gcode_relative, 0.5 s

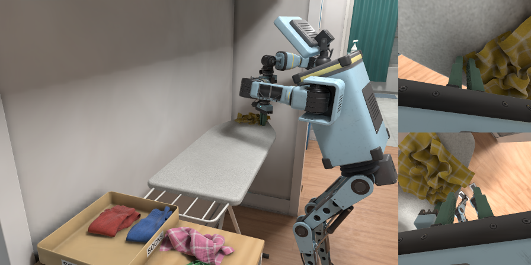R 481 -269 1031, -1 0 -100, -41 -91 0, 33. L 436 -120 893, 3 -3 -100, 84 -54 4, 9. Base. Camera -265 1605 1466, 53 -79 -33, -83 -55 -1

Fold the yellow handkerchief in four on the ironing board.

T2 G91 G1 X-4.8 Y2.8 Z0.4 A0.0 B-0.2 C0.3 S31.7
